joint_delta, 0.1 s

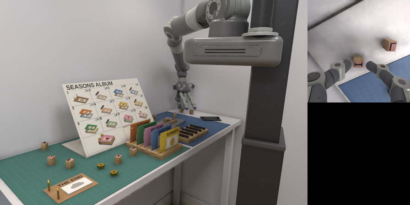R joints 36 89 -47 55 40 69 121, 427 -571 843, -4 3 -100, -75 66 5, 30, tips 0 -28 176, 30 125 157, 0 26 178, -30 125 157. Torso joints 956. Base. Camera -97 837 1176, 46 -87 -20, -88 -47 1

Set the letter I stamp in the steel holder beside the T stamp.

R501505501496503496502500t500500500i500501500m500500500r500500500 B500500500
